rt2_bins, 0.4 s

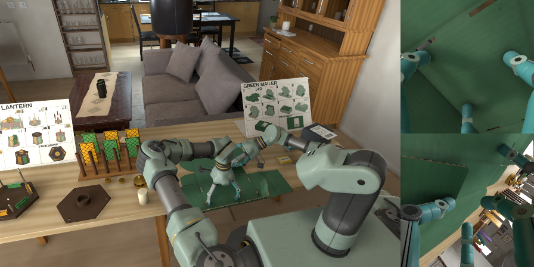R 643 -27 849, 10 80 -59, 8 59 81, 42, tips 0 -28 146, 26 15 147, -26 15 147. L 487 59 817, -1 0 -100, 100 5 -1, 111, tips 0 63 147, 55 -32 147, -55 -32 147. Base. Camera -199 310 1605, 81 -19 -56, -22 -98 1

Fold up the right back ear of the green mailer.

0 128 118 142 128 128 128 177 128 127 128 128 128 128 128 128 128 128 128 128 128 128 128 53 128 128 128 128 128 128 128 128 128 128 128 128
